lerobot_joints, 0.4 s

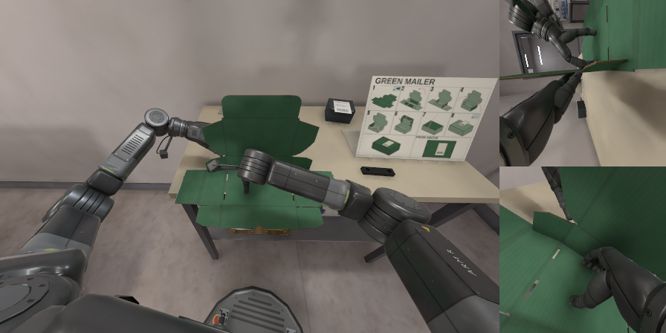R joints 68 4 -79 95 31 -86 75, 459 121 898, 1 7 -100, 98 20 2, 70, tips 14 4 124, 21 90 126, 4 89 125, -12 90 122, -27 92 108. L joints 47 46 -30 75 113 -68 -126, 585 256 959, 72 -38 -59, 39 91 -12, 29, tips 53 -105 74, 27 -143 97, 4 -154 102, -18 -145 97, -40 -123 85. Torso joints 294. Base. Head 13 45. Camera 89 20 1385, 66 16 -73, 23 -97 -1
{"right_j1.pos": 68.3, "right_j2.pos": 4.1, "right_j3.pos": -79.3, "right_j4.pos": 95.3, "right_j5.pos": 30.7, "right_j6.pos": -86.2, "right_j7.pos": 74.5, "right_grip.pos": 73, "right_thumb_x.pos": 14.3, "right_thumb_y.pos": 4.5, "right_thumb_z.pos": 124.3, "right_index_x.pos": 20.8, "right_index_y.pos": 89.5, "right_index_z.pos": 125.7, "right_middle_x.pos": 4.0, "right_middle_y.pos": 88.9, "right_middle_z.pos": 125.4, "right_ring_x.pos": -12.4, "right_ring_y.pos": 89.9, "right_ring_z.pos": 121.6, "right_little_x.pos": -27.3, "right_little_y.pos": 92.0, "right_little_z.pos": 108.2, "left_j1.pos": 47.0, "left_j2.pos": 46.5, "left_j3.pos": -30.5, "left_j4.pos": 75.5, "left_j5.pos": 113.4, "left_j6.pos": -67.9, "left_j7.pos": -125.6, "left_grip.pos": 30, "left_thumb_x.pos": 53.4, "left_thumb_y.pos": -105.0, "left_thumb_z.pos": 74.2, "left_index_x.pos": 26.8, "left_index_y.pos": -143.2, "left_index_z.pos": 97.2, "left_middle_x.pos": 3.8, "left_middle_y.pos": -153.7, "left_middle_z.pos": 102.1, "left_ring_x.pos": -17.8, "left_ring_y.pos": -144.9, "left_ring_z.pos": 97.3, "left_little_x.pos": -40.0, "left_little_y.pos": -123.4, "left_little_z.pos": 84.9, "t1.pos": 294.0, "forward.pos": 0.0, "left.pos": 0.0, "turn_left.pos": 0.0, "pan.pos": 13.1, "tilt.pos": 44.8}

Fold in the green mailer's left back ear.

{"right_j1.pos": 67.6, "right_j2.pos": 4.2, "right_j3.pos": -79.6, "right_j4.pos": 94.4, "right_j5.pos": 31.2, "right_j6.pos": -85.5, "right_j7.pos": 74.1, "right_grip.pos": 78, "right_thumb_x.pos": 16.3, "right_thumb_y.pos": 3.4, "right_thumb_z.pos": 124.4, "right_index_x.pos": 21.3, "right_index_y.pos": 89.5, "right_index_z.pos": 125.6, "right_middle_x.pos": 4.0, "right_middle_y.pos": 96.9, "right_middle_z.pos": 126.4, "right_ring_x.pos": -12.4, "right_ring_y.pos": 89.7, "right_ring_z.pos": 121.6, "right_little_x.pos": -27.9, "right_little_y.pos": 91.7, "right_little_z.pos": 108.1, "left_j1.pos": 47.8, "left_j2.pos": 44.8, "left_j3.pos": -30.6, "left_j4.pos": 71.4, "left_j5.pos": 113.9, "left_j6.pos": -68.9, "left_j7.pos": -125.3, "left_grip.pos": 30, "left_thumb_x.pos": 56.9, "left_thumb_y.pos": -105.0, "left_thumb_z.pos": 72.1, "left_index_x.pos": 27.2, "left_index_y.pos": -143.5, "left_index_z.pos": 96.8, "left_middle_x.pos": 3.9, "left_middle_y.pos": -153.8, "left_middle_z.pos": 102.2, "left_ring_x.pos": -17.9, "left_ring_y.pos": -144.4, "left_ring_z.pos": 97.8, "left_little_x.pos": -40.1, "left_little_y.pos": -122.8, "left_little_z.pos": 85.7, "t1.pos": 293.6, "forward.pos": 0.2, "left.pos": -0.2, "turn_left.pos": 0.0, "pan.pos": 13.1, "tilt.pos": 44.8}
